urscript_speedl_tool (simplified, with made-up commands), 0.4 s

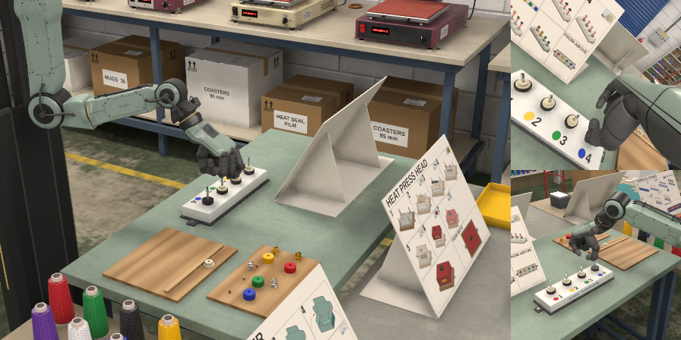R -108 889 1793, 1 100 1, 90 0 -44, 14, tips 22 33 129, 23 80 131, 8 53 89, -13 48 79. Base. Camera 988, -1 43 90, 100 2 0

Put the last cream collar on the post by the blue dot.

speedl(in_tool([-0.107, 0.043, 0.000, 0.00, 0.00, 0.71]), a=5)
rq_move(223)
set_thumb([0.000, 0.000, 0.000])
set_index([0.000, 0.000, 0.000])
set_middle([0.000, 0.000, 0.000])
set_ring([0.000, 0.000, 0.000])
set_base([0.000, 0.000, 0.000])
